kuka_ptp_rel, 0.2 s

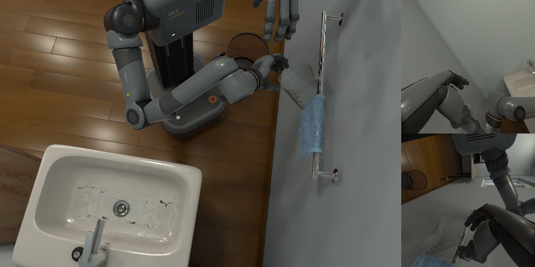R joints 52 27 -28 119 92 -74 -78, 460 122 383, 42 64 -64, -81 58 5, 46, tips 17 15 123, 26 78 124, 6 78 124, -15 78 121. L joints 104 61 -29 118 91 -102 68, 411 33 677, 22 -19 -96, -92 29 -27, 96, tips 17 13 122, 29 -106 123, 6 -107 125, -18 -107 121. Torso joints 596. Camera 719 -315 1263, -24 15 -96, 50 87 1

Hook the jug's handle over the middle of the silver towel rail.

END
